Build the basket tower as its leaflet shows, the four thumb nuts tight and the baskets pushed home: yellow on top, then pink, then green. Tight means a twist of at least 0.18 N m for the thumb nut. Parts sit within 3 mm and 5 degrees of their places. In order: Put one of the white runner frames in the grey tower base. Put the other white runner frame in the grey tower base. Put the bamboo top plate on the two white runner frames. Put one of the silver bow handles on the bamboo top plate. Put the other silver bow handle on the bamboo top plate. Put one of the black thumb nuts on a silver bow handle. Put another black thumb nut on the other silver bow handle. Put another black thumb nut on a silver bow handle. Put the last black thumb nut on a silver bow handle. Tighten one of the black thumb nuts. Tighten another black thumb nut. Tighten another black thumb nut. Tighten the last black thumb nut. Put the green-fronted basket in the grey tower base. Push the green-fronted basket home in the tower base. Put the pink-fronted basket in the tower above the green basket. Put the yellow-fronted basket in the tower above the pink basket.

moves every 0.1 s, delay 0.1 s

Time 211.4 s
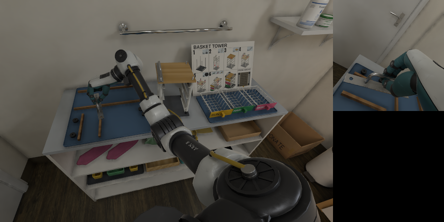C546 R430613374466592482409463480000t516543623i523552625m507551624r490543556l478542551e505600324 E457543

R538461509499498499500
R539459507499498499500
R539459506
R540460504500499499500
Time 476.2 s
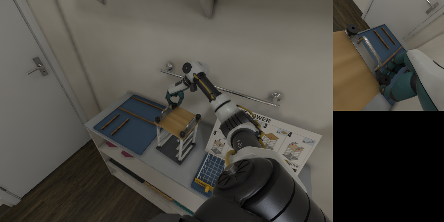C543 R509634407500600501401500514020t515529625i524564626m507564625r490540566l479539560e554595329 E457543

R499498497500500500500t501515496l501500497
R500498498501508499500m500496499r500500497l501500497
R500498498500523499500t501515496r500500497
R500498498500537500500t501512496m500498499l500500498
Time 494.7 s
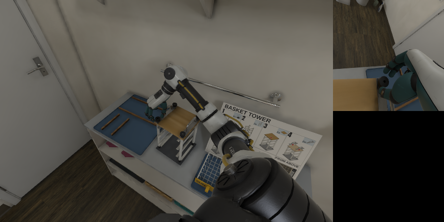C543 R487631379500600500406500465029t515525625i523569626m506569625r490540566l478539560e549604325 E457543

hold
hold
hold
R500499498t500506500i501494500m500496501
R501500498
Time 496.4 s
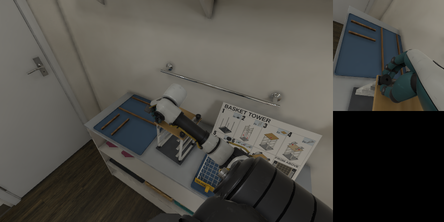C543 R487633379499600500452500588018t515530624i524563625m506564625r490540559l479540554e555617309 E457543

R499498499500510499500t500499500i500501500m500501500l500499501
R499498500500481499500t500497500i500504500m500503500
R500498500500460499500m500503500
R501498499500451499500m500502500l501500501
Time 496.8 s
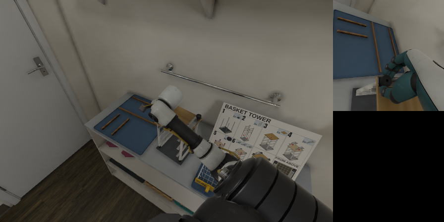C543 R488633379500600500452500588024t515527624i524566625m506566625r491540560l479539554e549622306 E457543

R500499498499450500500
R498499498499450501500t500499500i500501500m500501500r500500502l500500502
R498498499499451501500
R498498499500451501500t500504501i500495500m500496501r499500505l500500504
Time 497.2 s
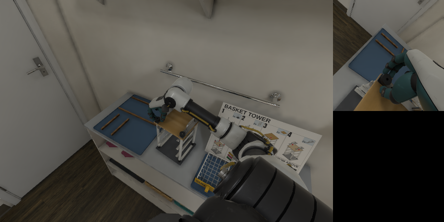C543 R487633379501600500407501537026t514526624i524568625m506567625r491540562l479539556e564605316 E457543

R498498499500450501500t501504500m500496501
R498498499499450501500t501505500i500494500m500496500
R499497499499466500500i499498499m500499499
Rt500507498i499497499m500497498r500500499l500500499
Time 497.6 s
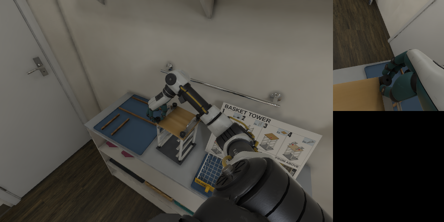C543 R487633379500600500404500470020t516529625i524563626m506565626r490540566l479539559e553604323 E457543

R500498498t499513496i499496498m500496498r500500497l500500497
R500498498500503500500t499515495i499495498m500495498l501500497
R500498499500519500500t498510497i499496499m500496499r500500497
R500498499500538500500r500500497l501501498
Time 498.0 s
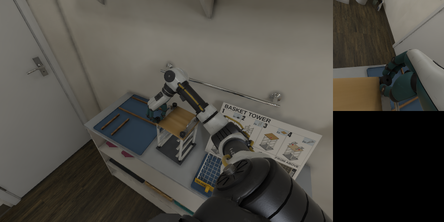C543 R487633379500600500405500469018t516531624i524563625m507564625r490540563l479539557e549604325 E457543

R500498499501548500500l501501498
R499498499501549500500m499495498r500500497l500500498
R499498499500549500500t499511497i499495499m499493498r500501497l500500498
R499499500500550500500t500512496i499494498m499492497l500500498
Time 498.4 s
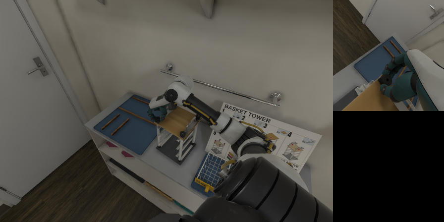C543 R488633379501600500406501533018t515531624i524563625m506565625r490540560l479540554e564603319 E457543

R499498500500551500500t500513496r500501498l500501498
R499498500501552500500r500501498l500501498
R500498500501550499500t500511497i500496499m500494498
R500498500500534499500t500504499i500499500m500498499r500500501l500499500
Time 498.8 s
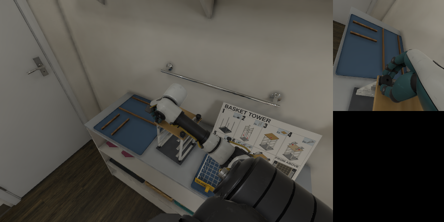C543 R487633379499600500451500587018t515531624i524563625m506564625r490541557l478541552e556617309 E457543

R500498500500511499500t500499500i500501500m500501500l500499501
R501498500501484499500t500497500i500503500m500503500
R501498500501462499500t501497500i500504500m500504500
R501498499500451499500m500502500
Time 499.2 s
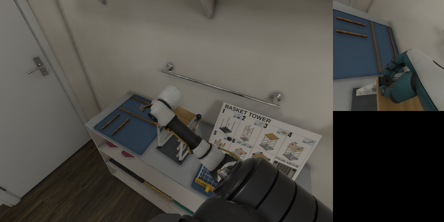C543 R488633379500600500455500589023t515527624i524564625m506566625r490541558l478540553e548622306 E457543

R500498498499449500500m500501500
R498498498499450501500i500501500r500500502l501500502
R497498499499451501500
R498498499500451501500t500505500m500496500r500499507l501499507
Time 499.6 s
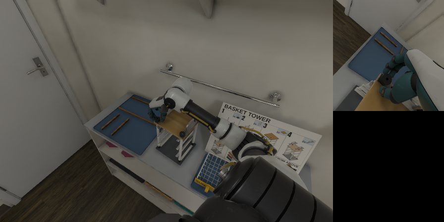C543 R487634379501600500408501539026t515526624i524567625m506568625r490541559l478540554e564606315 E457543

R499498499500450501500i500501500
R499498499499449501500m500496500
R498497499499464501500t500501500i500499500m501500500l500500501
Rt500505499i499496500m500498499r500501499l500500499
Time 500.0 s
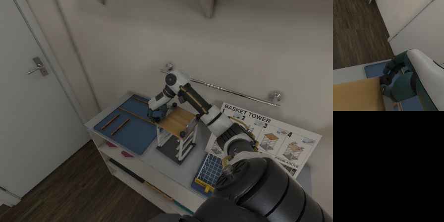C543 R488633379500600500404500471021t515530624i524568625m506564625r490540566l479539560e554604323 E457543

Rt500511497i499494499m500496498r500500497l500500497
R500498498500502500500t500512496l501500497
R500498498500517500500t500508497i500498499r500500497
R500498498500537499500t501511497i500496499m500494498r500500497l501501497
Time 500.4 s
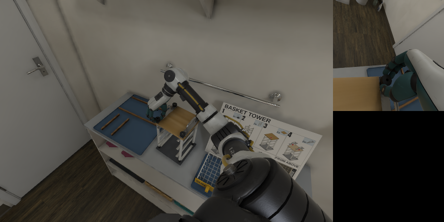C543 R487633379500600500405500468019t516531624i523565625m506564625r490540563l479539557e549604325 E457543

R500498498501547500500t501509498i500497499m500495499
R499498498501548500500t501509498i499496499r500500497
R499498498501549500500t502511497i499495499m500494498r500500497l500500498
R498498499500550501500t502513496m500493497l500500498
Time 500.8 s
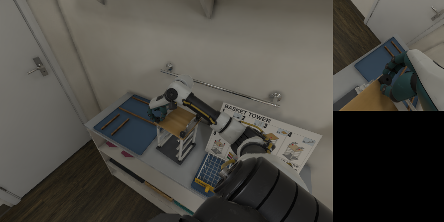C543 R488633379501600500405501531018t515531624i524565625m506564625r490540560l479540554e564603319 E457543

R498498499501551501500r500501498l500500498
R499498499501552500500l500501498
R499498500500551499500i499495499r500501499
R498498499500537499500t502513496r499501499
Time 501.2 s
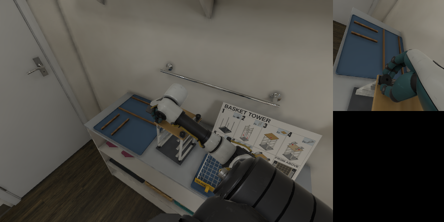C543 R487633379499600500449500586018t515531624i524565625m506564625r490541557l479540552e557616309 E457543

R498498499500517499500
hold
Rt504513496r500501499l500501499
Rt503511497m500494498
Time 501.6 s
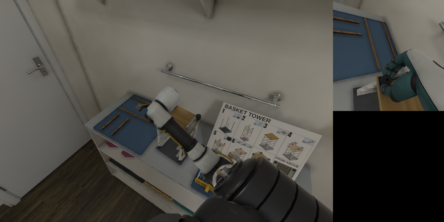C543 R488633379499600500471500596018t515531624i524564625m506564625r490542557l479541551e543624304 E457543

Rt501507498i499497499m500497499
R499498500500499499500t499501500i500499500m500499500r500500501l500499501
R499498500500491499500t499498500i500502500m500502500r500499501
R499498500500473500500t499497500i500504500m500504500
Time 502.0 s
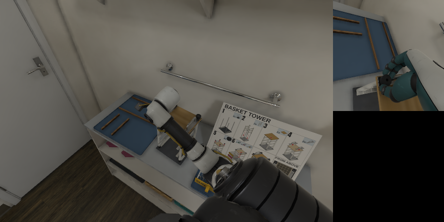C543 R488633379500600500469500595019t515530624i524564625m506564625r490542556l478541551e542624304 E457543

R500498499500457500500
R501498499500450500500i500502500m500502500
R500499499500449501500
R499499498499451501500t500499500r500499502l501500502
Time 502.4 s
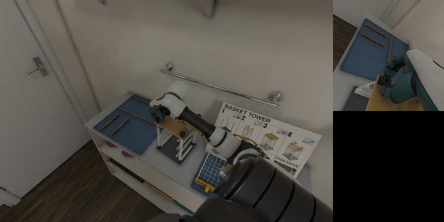C543 R488633379501600500422501562025t515527624i524568625m506567625r490541557l478541552e561612312 E457543

R498498499500451501500r500500504l501498503
R498497499500451501500t500505500i500496500m500496500r500499509l501498508
R499498499499450501500t500505500
R499498499499454501500i500496500m500496500
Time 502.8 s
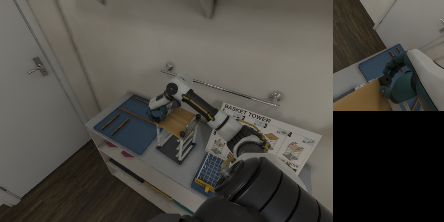C543 R488633379500600501400501498022t515529624i524566625m506566625r490540563l479538557e561603320 E457543

R499498499500471500500t500501500i500499500m500501500
Rt501506498i499497499m500498499r500500499l500501499
Rt501512496i499495498m500496498r500500497l501500497
R500498498500507500500t500509497i499496499m500497499
